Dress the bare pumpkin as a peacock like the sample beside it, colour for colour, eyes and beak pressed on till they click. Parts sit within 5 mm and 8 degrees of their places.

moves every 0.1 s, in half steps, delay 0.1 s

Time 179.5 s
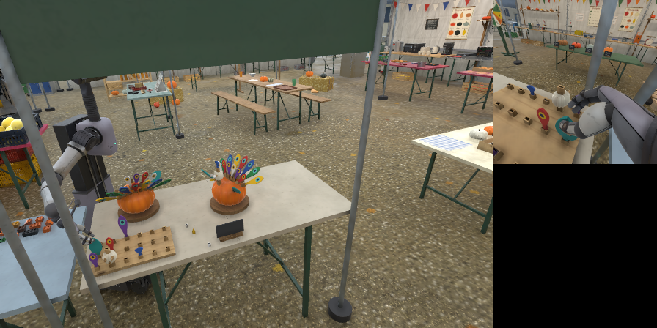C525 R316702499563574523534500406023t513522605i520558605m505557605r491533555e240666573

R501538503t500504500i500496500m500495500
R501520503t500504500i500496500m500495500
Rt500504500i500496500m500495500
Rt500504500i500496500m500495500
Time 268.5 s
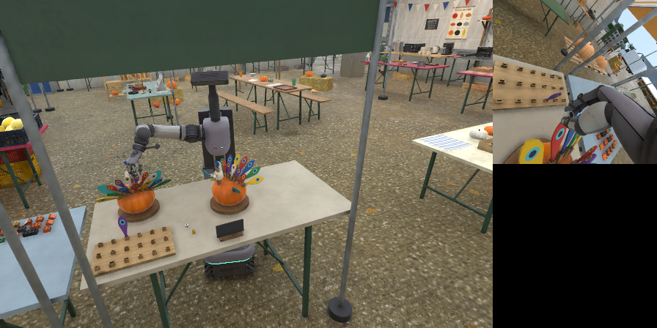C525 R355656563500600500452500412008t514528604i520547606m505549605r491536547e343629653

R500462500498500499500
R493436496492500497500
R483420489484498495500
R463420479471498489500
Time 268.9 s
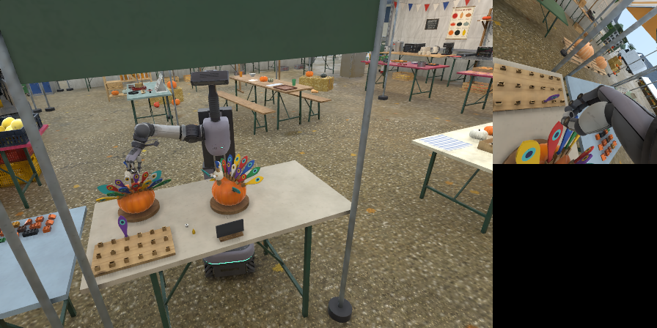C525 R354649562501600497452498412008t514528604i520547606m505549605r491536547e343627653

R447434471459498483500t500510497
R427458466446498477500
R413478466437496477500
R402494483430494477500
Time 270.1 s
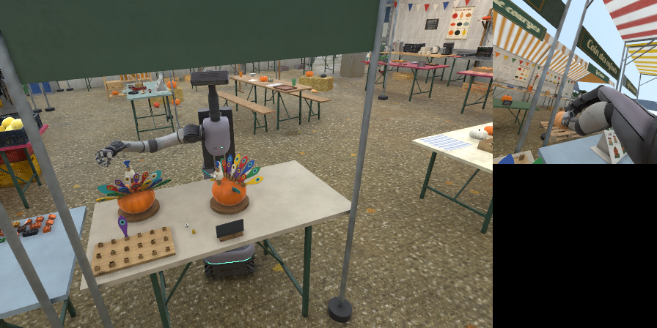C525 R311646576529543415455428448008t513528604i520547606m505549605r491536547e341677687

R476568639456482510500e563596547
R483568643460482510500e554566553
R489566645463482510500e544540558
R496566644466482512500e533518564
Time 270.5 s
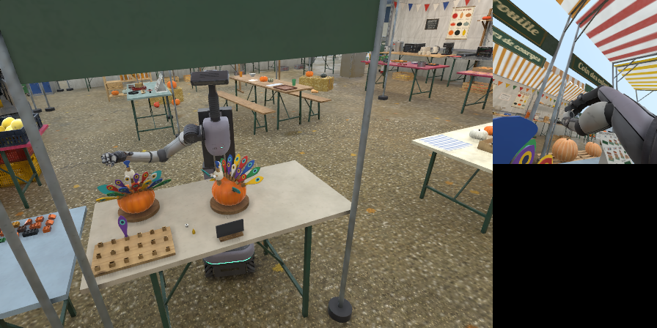C525 R307656597535524410462416462008t513528604i520547606m505549605r491536547e349689694

R503564641469480511500e525504561
R509562631471480512500e518500549
R517558612474482512500e513494539
R527552576479484510500e509496527
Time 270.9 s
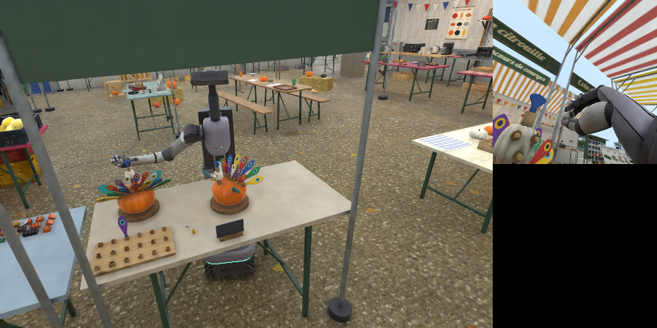C525 R307668624544508410471407478008t513528604i520547606m505549605r491536547e355692706

R538544541483486508500e505496518
R545530500489488507500e502498508
R546520472492492505500e499498502
R542508460e496496500
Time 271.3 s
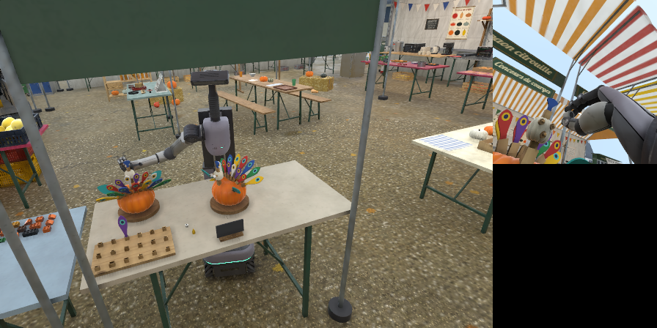C525 R312675631549501413476404485008t513528604i520547606m505549605r491536547e357691709

R532504464e494494498
R522500473e493492500
R513500482e490490501
Re490490501
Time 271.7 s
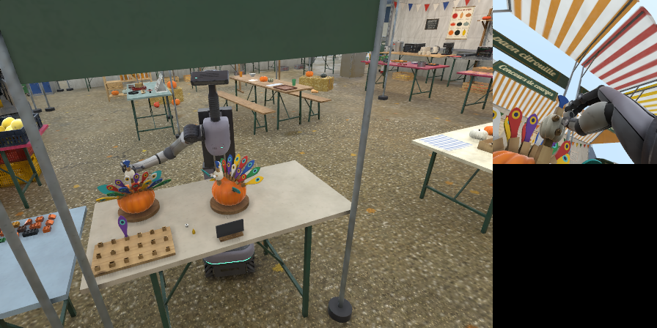C525 R318676625551500414477404486008t513528604i520547606m505549605r491536547e356690709

R504498493
Re491488504
R504498498
hold
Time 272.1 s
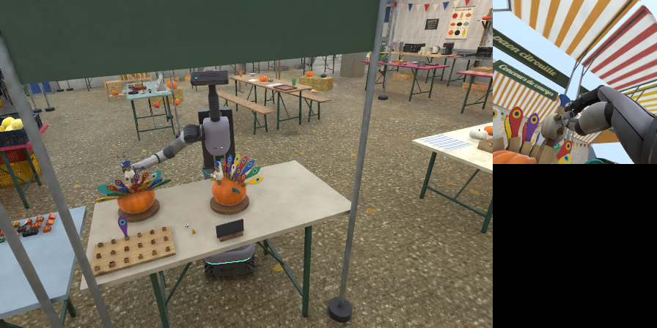C525 R318676624551500414477404486008t513528604i520547606m505549605r491536547e355689710

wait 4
R502500497
hold
hold
hold
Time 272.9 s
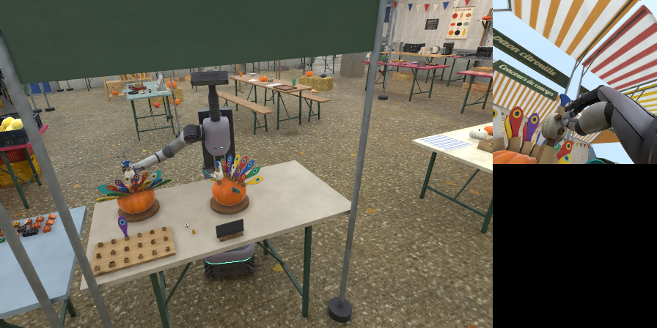C525 R318677623551500414477404486008t513528604i520547606m505549605r491536547e354688710

Re496494500
R507500497497504501500
R510500495496508500500e505498510
R516500494495512497500e510504514
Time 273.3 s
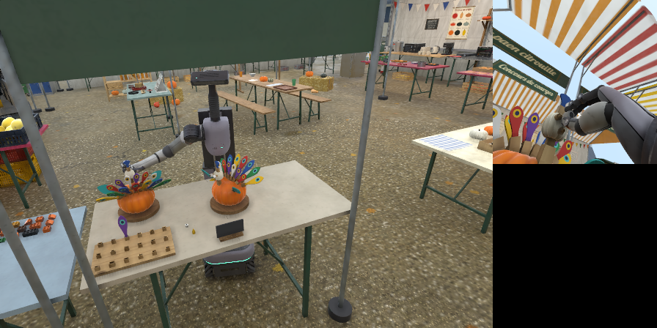C525 R319677623550500413477403487008t513528604i520547606m505549605r491536547e354688710

R515500491495510497500e508500514
R514500490e503498507
R510498488e497496501
R509498486500502500500e497496498
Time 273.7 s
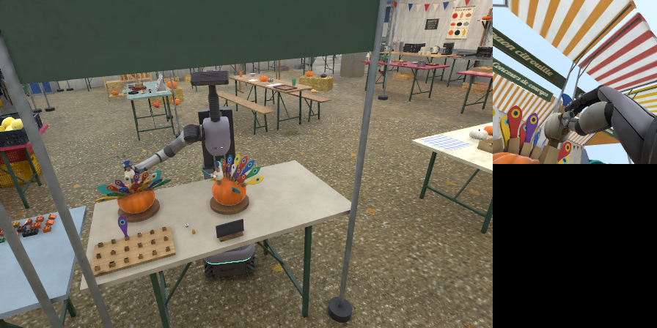C525 R321677622545497411475404491008t513528604i520547606m505549605r491536547e356688712

R510498485e497496498
R512498484e495496497
R513498482e493496496
R513500482e493496496
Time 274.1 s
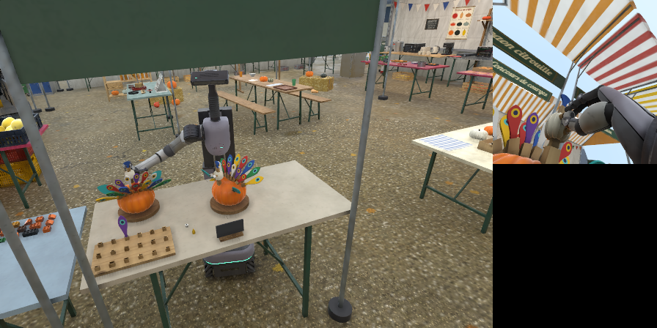C525 R321677620544496411475404491008t513528604i520547606m505549605r491536547e355687712

R510500485e496498495
hold
Rt499504499i499496499m500498500
hold
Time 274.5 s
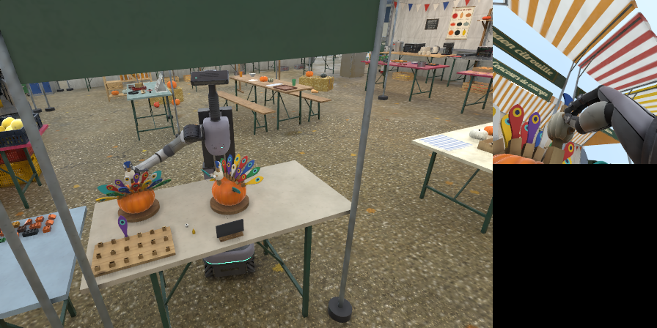C525 R323677619545496411475404491000t514534603i520543605m505546604r491536547e355687712

Rm500497499
Rt500504499
hold
Rt500505498
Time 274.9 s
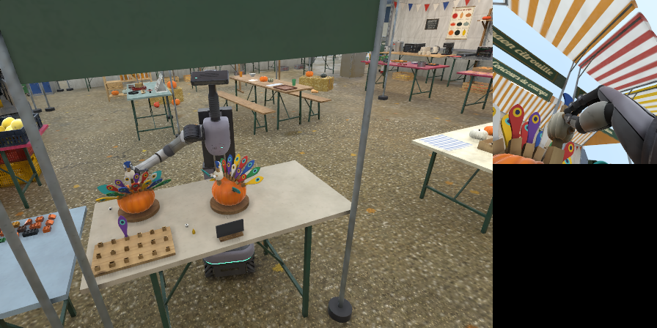C525 R323677619545496411475404491000t513534603i520543605m505546604r491536547e355687712

Ri499496498m500497499
hold
hold
hold
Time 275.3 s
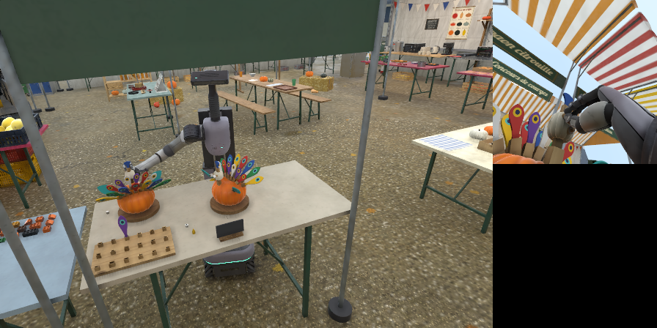C525 R323677619545497411475404491000t513534603i520543605m506546604r491536547e355687712

R498498503
R494498510e491486506
R490498515e490482508
R492498516e490480508
R494496513e491482506
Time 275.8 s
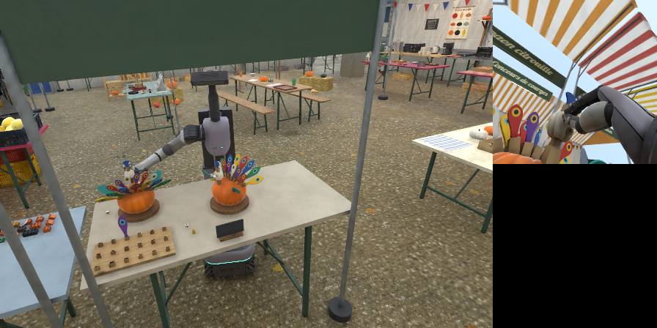C525 R321677620545497411475404491000t513534603i519541604m506545604r491536547e353685713

R496496510e491482504
Rt500502500i500498500e491484504
Rt501503499
Rt500499502i501500501m500498502r500498509
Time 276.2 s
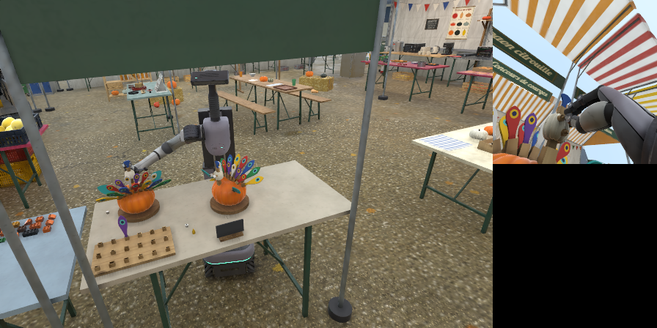C525 R320677622545497411475404491000t512535603i520541605m505544603r491536547e352682714

R503498499e494492498
Rt500501501
Rt500501500i499499500
Rt501504499i499497499m500497499r500500499
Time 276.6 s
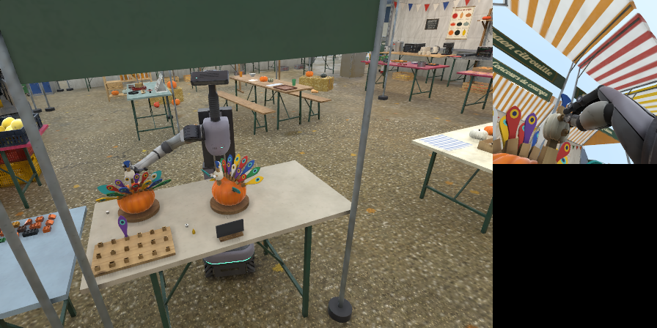C525 R320676622545497411475404491000t512534604i520542606m506543606r491534555e352681714

Ri499497499r500500498
Rr500500497
R498498506t500502499i499500500m499500499r500500499
R492498521t500495500i501509502m500507500r500500501e493480507
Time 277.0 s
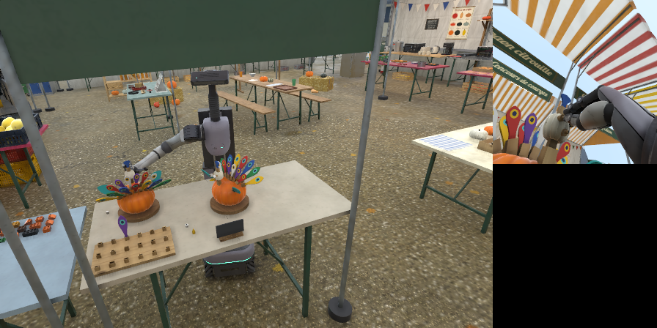C525 R320676622545497411475404491000t513535604i520542605m506542606r491534553e352681714

R482494540502498501500t500487500i501514501m501516501r500500502e488458516
R475488558506494502500t500485500i500512499m500516500r500500502e482440522
R480478558511488502500i499511499e483438523
R494466543518480505500
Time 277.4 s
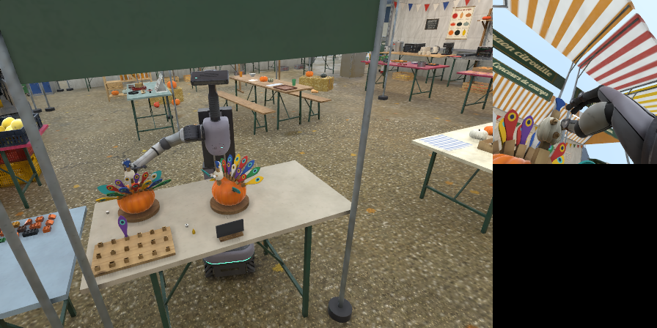C525 R316675631547500412476404487023t513521604i520555605m506558605r491534555e349672718

R518454513527470505500i500504500
R544444478537460509500
R566436447544454509500
R584432423549448512500
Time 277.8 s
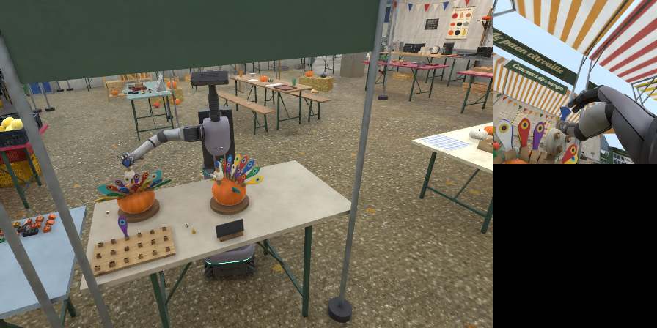C525 R322667630564518426485408464028t513519604i520559605m505559605r491534555e345659718

R594430411554448513500
R601432403557450515500
R604436403560456517500
R606442404562460522500
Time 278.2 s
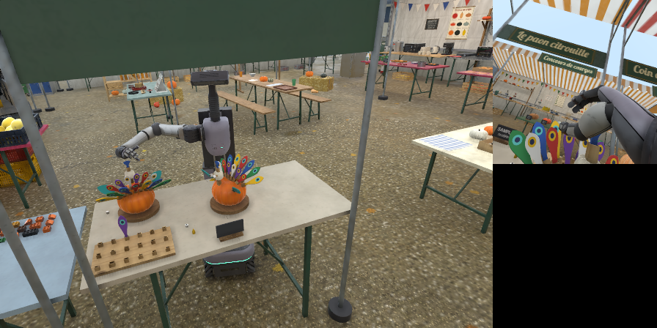C525 R337657618579541455505422438028t513519604i520559605m505559605r491534555e341647712

R605450405564466526500
R605458408565474532500
R607466409565482536500
R609476410563488542500e486516373
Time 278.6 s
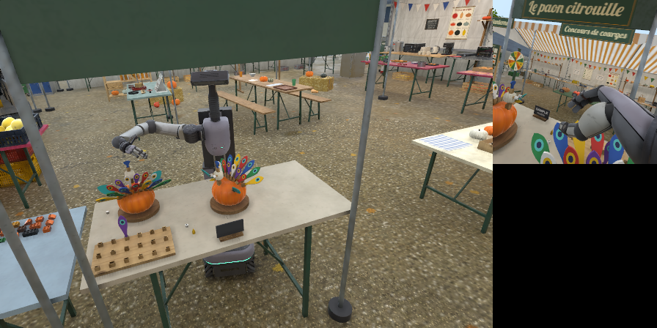C525 R357649601573568497533460415028t513519604i520559605m505559605r491534555e336636691

R613488408557498548500e491554345
R614498402551508554500e515574320
R620508396541518559500
R626518395530526561500
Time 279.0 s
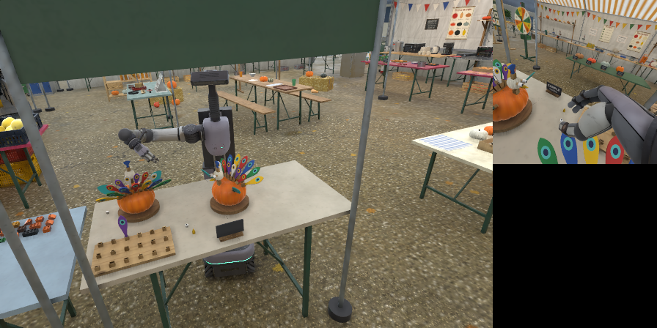C525 R376650585550584522539501408028t513519604i520559605m505559605r491534555e337647662

R630526400517528558500
R632534408506528554500
R633540416494526546500
R635546422485524543500
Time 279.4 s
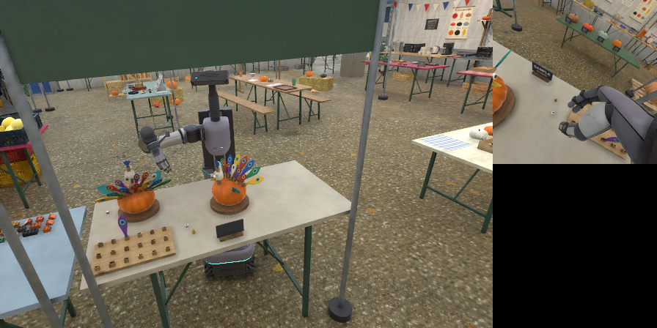C525 R397655568525594523520518404028t513519604i520559605m505559605r491534555e350649637

R633548428479522537500
R633552432475520532500
R622556442474516526500
R601560453477512521500
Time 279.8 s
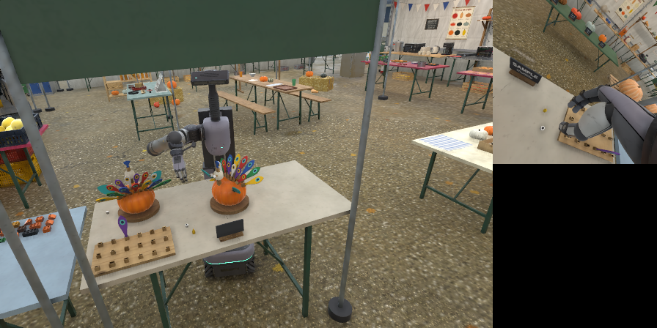C525 R417663557509599511507510401028t513519604i520559605m505559605r491534555e361648626

R572558468481508514500
R542550482489504510500
R521536492e506488494
R508518498
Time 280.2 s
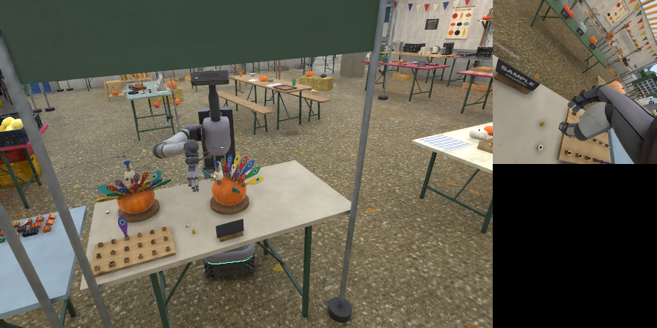C525 R429673550500600501502501400028t513519604i520559605m505559605r491534555e371649620

hold
hold
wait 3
R502498504
R501498506
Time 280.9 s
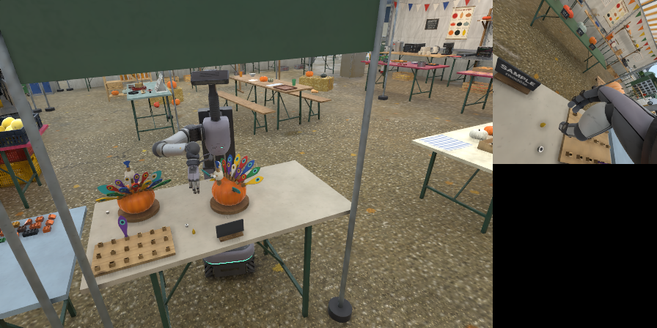C525 R429674550500600500502500400028t513519604i520559605m505559605r491534555e370647620

hold
hold
hold
B500499500
B498490500
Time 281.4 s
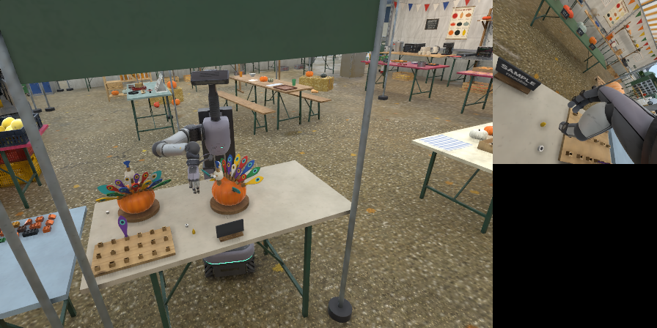C525 R429674551500600501502501400028t513519604i520559605m505559605r491534555e370647620

B495475500
R493498503498502499500 B493461500
B492456500
B493460500
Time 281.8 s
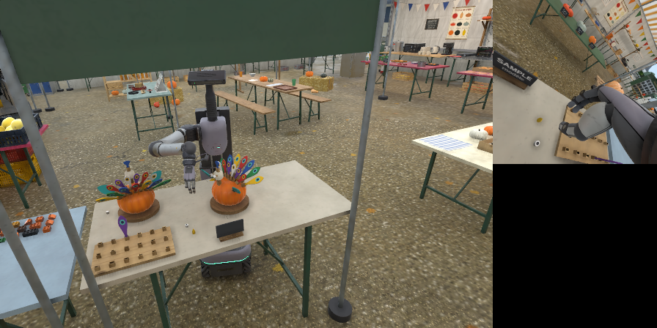C525 R417674552500600500501500400028t513519604i520559605m505559605r491534555e356647622

B495473500
R513498501 B498489500
hold
hold
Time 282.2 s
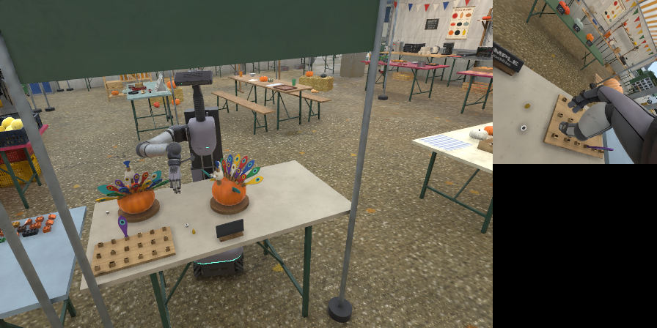C525 R406674553501600500501500400028t513519604i520559605m505559605r491534555e349647622

hold
hold
hold
hold
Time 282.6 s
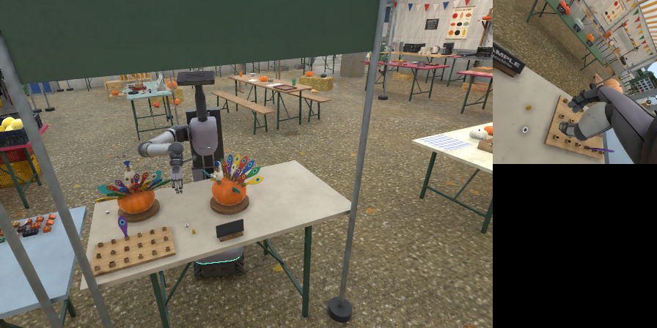C525 R407674553500600500501500400028t513519604i520559605m505559605r491534555e349647622

hold
R503492502500504500500
R501488503500510500500
R501498503500522500500
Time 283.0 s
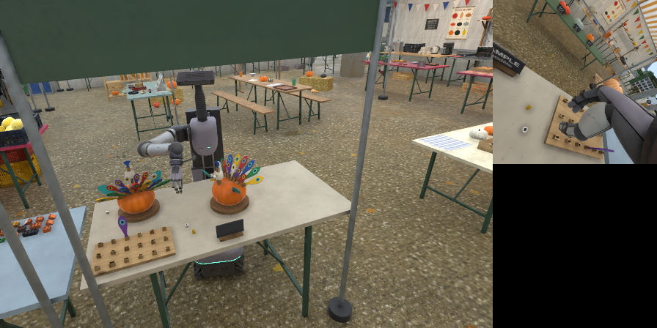C525 R407674553500600500500500400028t513519604i520559605m505559605r491534555e349646622

R502518501500532500500
R503548502499546502500
R503572502499558502500e530526486
R501594503500568500500e538542484
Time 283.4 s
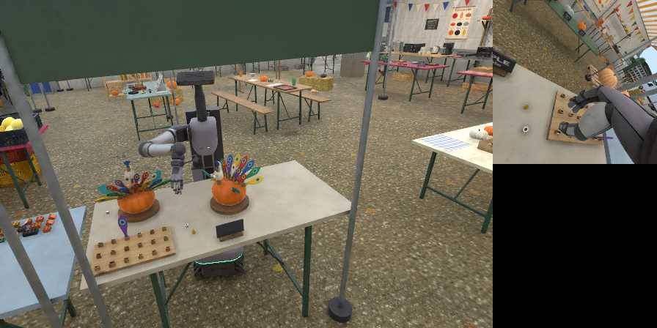C525 R407678553500600500479500402028t513519604i520559605m505559605r491534555e352648620

R501606503500572500500e549548482
R502612504500574500500
R502616504499574502500e559538485
R502618504499568502500
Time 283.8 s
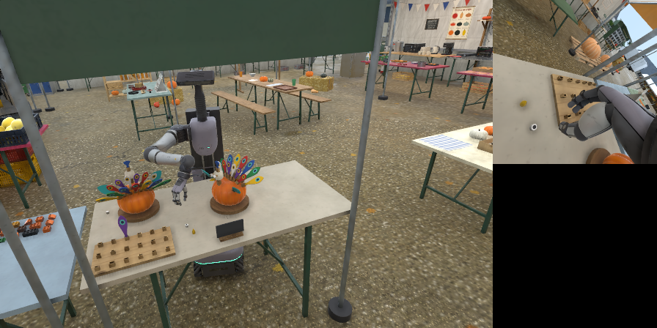C525 R407697553500600501440501420028t513519604i520559605m505559605r491534555e361656617

R501614503499560502500
R501600503499544502500
R500582504500528500500
R501558503500514500500
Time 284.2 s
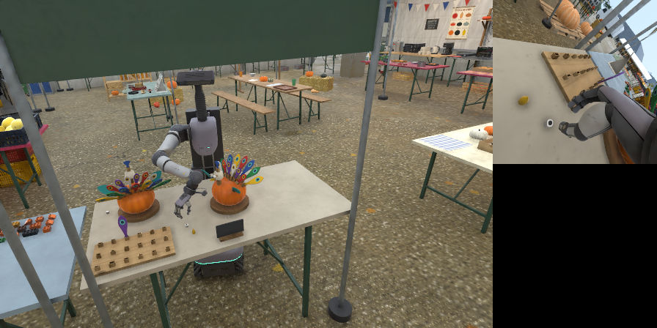C525 R407716553500600500417500445028t513519604i520559605m505559605r491534555e371662616

R501538503498506499500
R501524503
R502514501
R502506501500500500500
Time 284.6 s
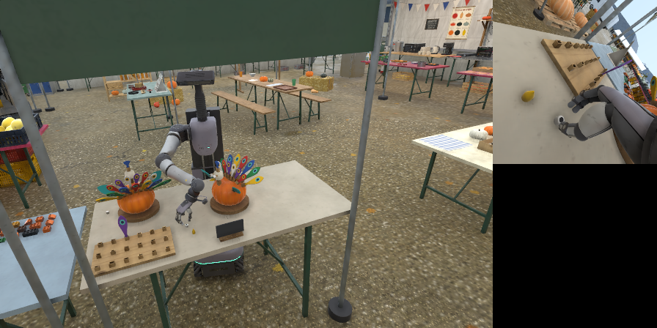C525 R407723553500600500414500449028t513519604i520559605m505559605r491534555e372665616

R502502501
hold
hold
hold
R503508507
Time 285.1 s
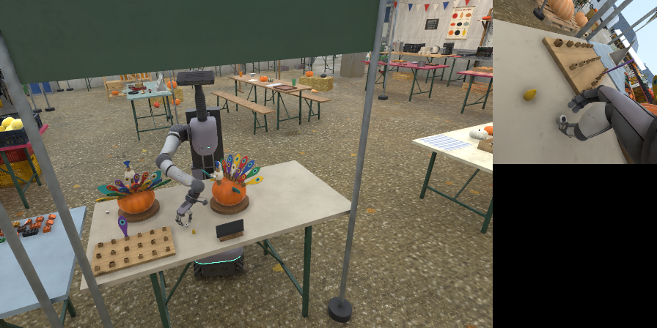C525 R407724553500600500414500449028t513519604i520559605m505559605r491534555e373665616

R505520508
R505526508e507520504
R502526504
R501516503
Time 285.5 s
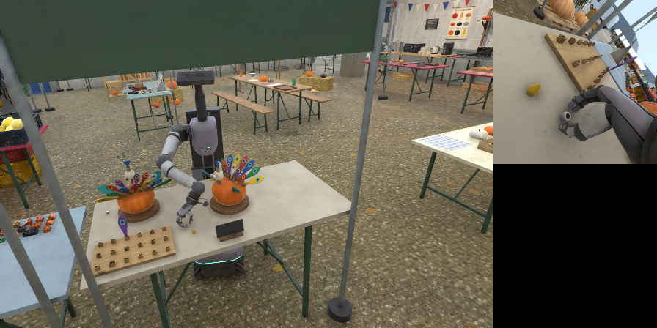C525 R407728554500600500414500449028t513519604i520559605m505559605r491534555e373667617

hold
hold
hold
hold
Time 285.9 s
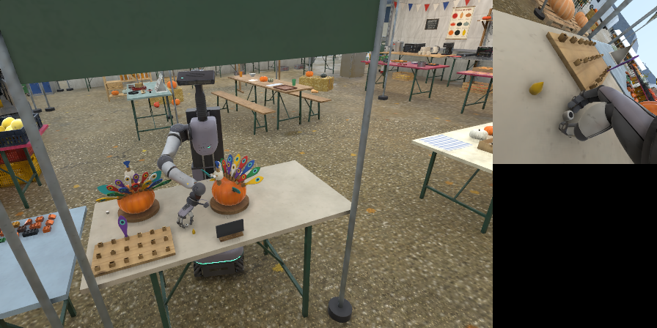C525 R408729554500600500414500449028t513519604i520559605m505559605r491534555e374668617

Rt500504500i500495500m500495500
hold
Rt500504500i500494500m500495500
Rt500503500i500494500m500495500
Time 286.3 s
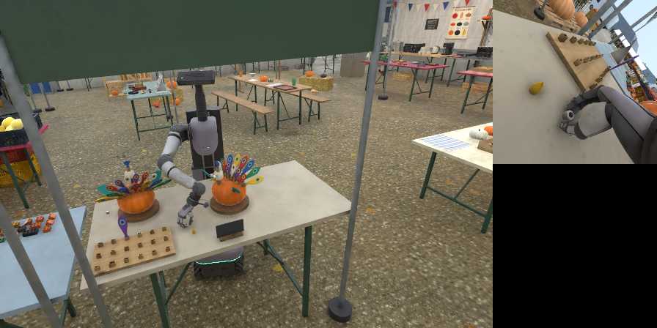C525 R408729554500600499414500449020t513523604i520554606m505555605r491534555e374668617

Rt500503500i500494500m500495500
Rt500503501i500494500m500495500
Rt500503501i500494500m500495500
Rt500499500i500493500m500495500
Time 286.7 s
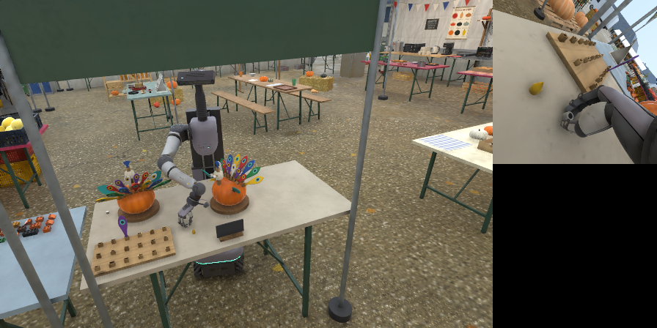C525 R408729554500600499414500449011t513525605i520548606m505549606r491534555e374668617

Rt500504499i499498499m500499499
Rt501509497i499498498m500498498r500500499
Rt501514496i499497497m500497497r500500497
Ri499496497m500496498
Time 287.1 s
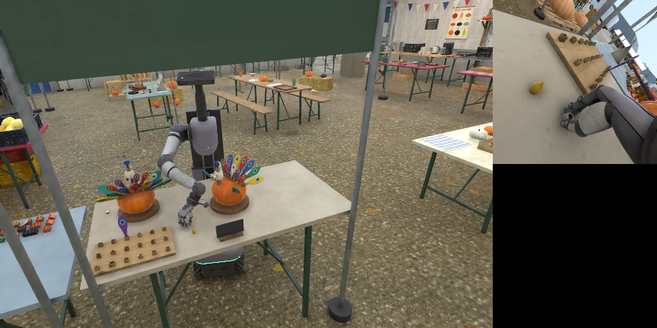C525 R408729554500600500414500449009t513526604i520546606m505549605r491534555e374668617

R497500501i499495498m499494498r500500498
R494488501502502501500r500500498
R491468504503504499500r500500498
R485438505503506495500
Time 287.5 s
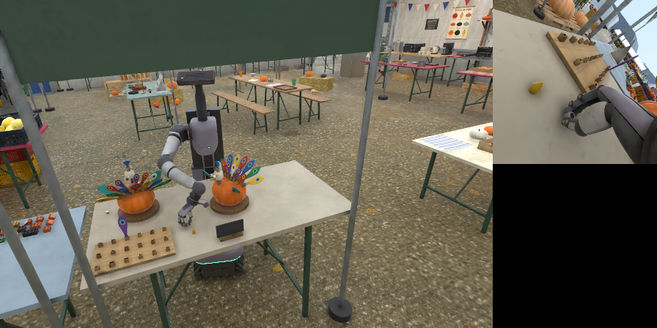C525 R407727554500600500414500449006t514528604i520544605m505549606r491534551e373667617

R478410512504510490500t499508498m500492497r500500498
R466384524505518482500
R455370533506526475500i500499500m500492496r500501498e423422506
R445362538507530471500e411404517
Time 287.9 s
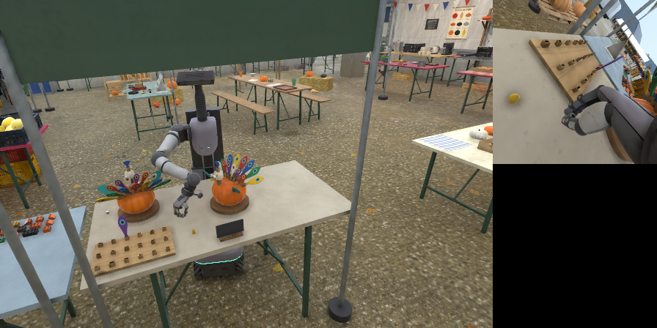C525 R402709557509600502410509458005t514529604i520542604m505549606r491534549e363658617

R439360544508534469500
R437360548510536469500i499500500r500501499
R436362549511536467500e424384549
R436364549510536466500t498509498r500501499e429374559
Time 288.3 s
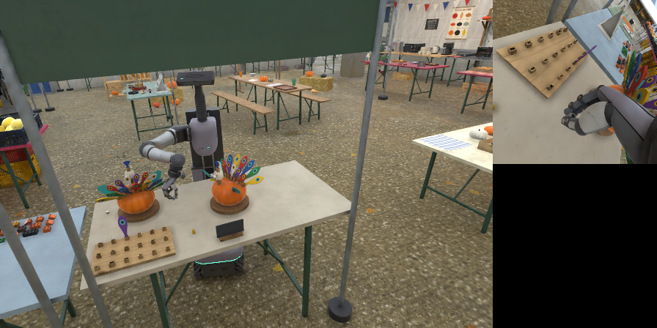C525 R392686564528596503407528477005t514528604i519543605m505549605r491536548e348642622

R432366552509540463500e431382572
R427372556511542460500e435416577
R422378560512546458500t497509497e434442581
R414388564512548455500e432466585
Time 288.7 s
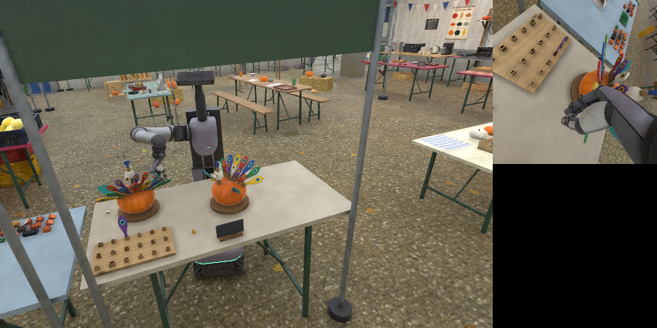C525 R380663573550587498413550502005t514529605i519543605m505549605r491536547e337625635

R411404569514552452500e430490588
R409424573513552449500t498508497i500498499m500493497
R408440574513554449500
R407448576513554449500
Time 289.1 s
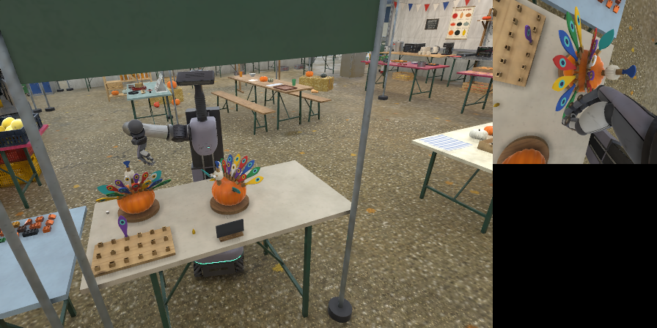C525 R366649584569571487433569527005t513529604i519542604m505549606r491536547e327624647

R407450576513554449500
R408452574513554449500
R410456575513554449500
R412474575513554449500
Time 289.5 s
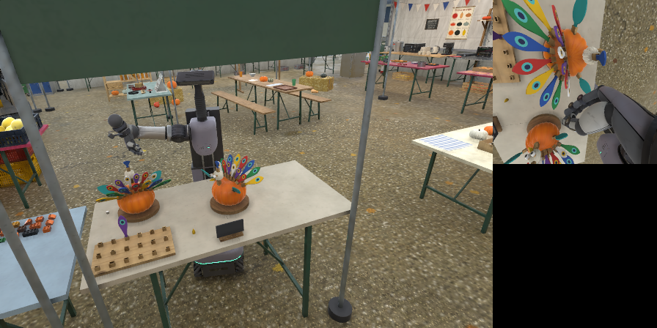C525 R348639597581547463476582551004t512529604i519541604m505549606r491536547e316636665

R412498575513552449500
R412530575513552449500e484588592
R414560573515552450500e496586611
R415586574515552450500e506568632
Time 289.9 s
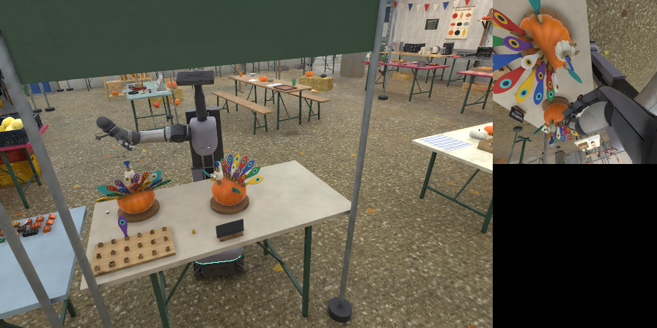C525 R332642610576525441519579559004t512529604i519541604m505549606r491536547e313652681

R419600572513552454500e517544638
R425610566512548455500e524514634
R433610562510544461500e528490617
R442604551510538466500e526478590
